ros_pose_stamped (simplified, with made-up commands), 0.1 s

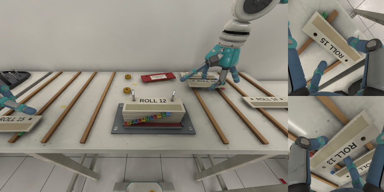R 450 -234 29, 0 0 -100, 100 -3 0, 43, tips 0 -27 123, 96 0 109, 0 28 123, -95 0 109. L 295 353 47, 0 0 -100, -100 -2 0, 56, tips 0 35 123, 95 0 110, 0 -35 123, -93 0 111. Base. Head 0 43. Camera 159 0 233, 73 0 -68, 0 -100 0
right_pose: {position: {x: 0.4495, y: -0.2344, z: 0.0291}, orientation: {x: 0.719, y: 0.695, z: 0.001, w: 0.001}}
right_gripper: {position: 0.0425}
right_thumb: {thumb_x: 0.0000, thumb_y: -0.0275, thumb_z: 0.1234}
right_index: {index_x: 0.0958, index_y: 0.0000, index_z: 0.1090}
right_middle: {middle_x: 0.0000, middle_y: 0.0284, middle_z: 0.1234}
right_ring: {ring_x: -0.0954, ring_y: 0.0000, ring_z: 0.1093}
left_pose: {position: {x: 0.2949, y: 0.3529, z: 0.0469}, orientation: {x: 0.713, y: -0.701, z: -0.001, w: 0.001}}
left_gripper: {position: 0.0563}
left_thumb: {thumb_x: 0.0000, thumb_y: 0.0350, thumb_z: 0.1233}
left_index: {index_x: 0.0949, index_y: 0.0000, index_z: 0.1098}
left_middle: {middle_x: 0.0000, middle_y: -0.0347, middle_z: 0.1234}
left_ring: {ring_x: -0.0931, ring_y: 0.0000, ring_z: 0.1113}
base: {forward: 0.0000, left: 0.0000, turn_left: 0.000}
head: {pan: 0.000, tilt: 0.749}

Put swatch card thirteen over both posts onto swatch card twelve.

right_pose: {position: {x: 0.4353, y: -0.2144, z: 0.0608}, orientation: {x: 0.719, y: 0.695, z: 0.000, w: 0.001}}
right_gripper: {position: 0.0269}
right_thumb: {thumb_x: 0.0000, thumb_y: -0.0205, thumb_z: 0.1213}
right_index: {index_x: 0.0888, index_y: 0.0000, index_z: 0.1140}
right_middle: {middle_x: 0.0000, middle_y: 0.0192, middle_z: 0.1207}
right_ring: {ring_x: -0.0913, ring_y: 0.0000, ring_z: 0.1124}
left_pose: {position: {x: 0.2948, y: 0.3531, z: 0.0469}, orientation: {x: 0.713, y: -0.701, z: -0.001, w: 0.000}}
left_gripper: {position: 0.0564}
left_thumb: {thumb_x: 0.0000, thumb_y: 0.0351, thumb_z: 0.1233}
left_index: {index_x: 0.0965, index_y: 0.0000, index_z: 0.1089}
left_middle: {middle_x: 0.0000, middle_y: -0.0348, middle_z: 0.1234}
left_ring: {ring_x: -0.0961, ring_y: 0.0000, ring_z: 0.1084}
base: {forward: 0.0002, left: 0.0000, turn_left: 0.000}
head: {pan: 0.001, tilt: 0.749}
